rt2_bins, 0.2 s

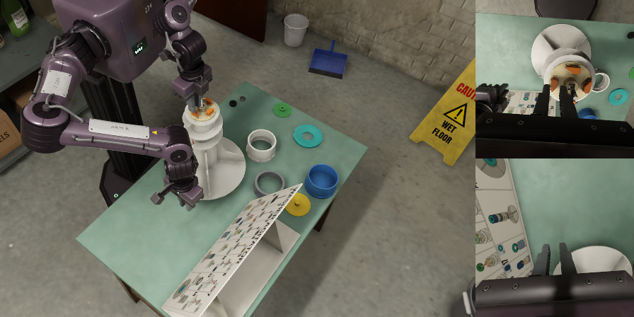R 468 -318 872, 0 0 -100, -99 17 0, 15. L 387 -119 1074, 0 0 -100, 16 99 0, 15. Base. Camera 856 -755 1915, -26 52 -82, 88 48 2

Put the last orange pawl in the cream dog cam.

0 128 128 128 128 128 128 220 132 137 147 128 128 137 167 128 128 128
